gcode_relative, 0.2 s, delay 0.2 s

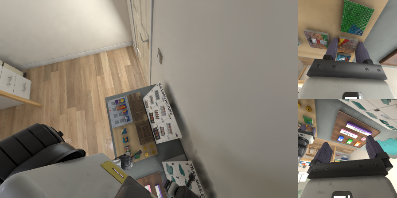R 75 -211 1077, -20 7 -98, -7 -100 -6, 94. L 18 87 845, 0 0 -100, -60 -80 0, 50. Base. Camera 207 31 1794, 30 20 -93, 56 -83 0

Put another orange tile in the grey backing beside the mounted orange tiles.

T2 G91 G1 X-0.2 Y-0.4 Z-0.5 A0.0 B0.0 C0.0 S10.4
